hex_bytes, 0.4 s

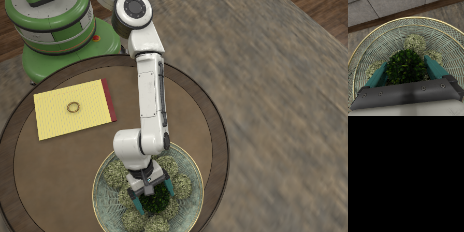R 0 840 135, 31 81 -49, -85 0 -52, 94. Camera 980, 6 89 45, 100 -7 0

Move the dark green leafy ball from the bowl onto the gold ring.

7FC8017FB800800800132
